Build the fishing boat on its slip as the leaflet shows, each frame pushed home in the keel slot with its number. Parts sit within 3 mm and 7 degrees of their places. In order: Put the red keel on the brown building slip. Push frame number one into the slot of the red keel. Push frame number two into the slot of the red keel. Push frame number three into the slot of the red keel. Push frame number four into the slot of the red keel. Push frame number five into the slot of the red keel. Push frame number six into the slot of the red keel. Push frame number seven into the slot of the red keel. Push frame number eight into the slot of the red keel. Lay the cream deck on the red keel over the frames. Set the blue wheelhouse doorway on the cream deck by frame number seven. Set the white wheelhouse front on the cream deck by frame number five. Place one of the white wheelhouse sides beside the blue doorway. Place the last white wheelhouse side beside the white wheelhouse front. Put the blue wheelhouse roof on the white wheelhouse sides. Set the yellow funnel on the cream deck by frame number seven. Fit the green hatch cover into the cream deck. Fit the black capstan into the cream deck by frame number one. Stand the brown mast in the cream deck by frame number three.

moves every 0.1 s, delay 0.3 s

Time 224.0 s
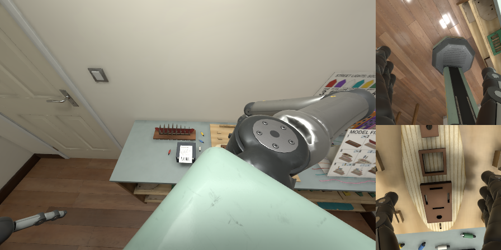C548 R573678358501600497494497400122t500429645i523568648m500569647r477569647e610557317 L390616248500600500564500577126t500576645i523426647m500426647r477426647e377518179 E449549

R500503498500500500500t500503500i500496500m500496500r500495500e499501502
Rt500503500i500496500m500496500r500495500
Rt500503500i500496500m500496500r500495500
Rt500503500i500496500m500495500r500495500
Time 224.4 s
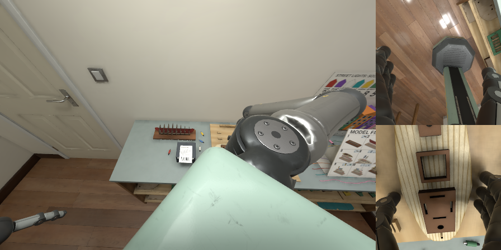C548 R573684358500600497494497400111t500434645i523565647m500563647r477562647e608559320 L390616248500600500564500577126t500576645i523426647m500426647r477426647e377518179 E449549

Rt500503500i500496500m500495500r500495500
Rt500504500i500496500m500495500r500495500
Ri500496500m500495500r500495500
Rt500504500i500496500m500495500r500495500
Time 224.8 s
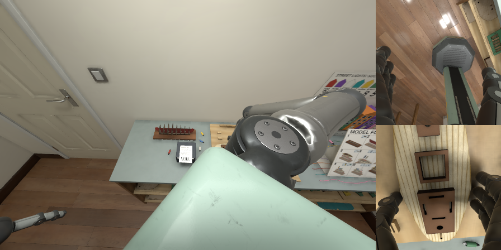C548 R573684358500600496494496400103t500437645i523560647m500558647r477556647e608559320 L390616248500600500564500577126t500576645i523426647m500426647r477426647e377518179 E449549

Rt500504500i500496500m500495500r500495500
Rt500499500i500496500m500501500r500495500
Ri500496500m500501500r500500501
Ri500496500
Ri500496500r500501500
Rt500507500i500499500m500498500r500499500
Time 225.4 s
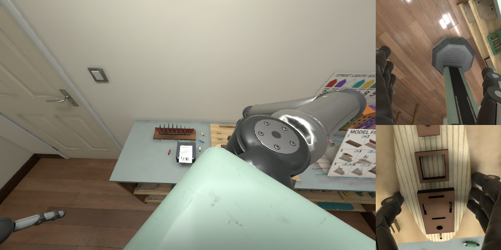C548 R573684358500600496494496400096t500439645i523553647m500553647r477550646e608559320 L390616248500600500564500577126t500576645i523426647m500426647r477426647e377518179 E449549

Rt500511500i500498500m500496500r500496499
Rt500514501i500496501m500494501r500495500
Ri500494501r500494500
Rt500512500i500492500m500493500r500492500
hold
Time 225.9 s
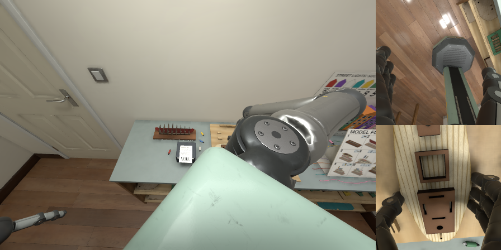C548 R573684358500600496494496400094t500441645i523553647m500553646r477550647e608559320 L390616248500600500564500577126t500576645i523426647m500426647r477426647e377518179 E449549

Rt500512501m500493500
hold
hold
R500492499
R499485499
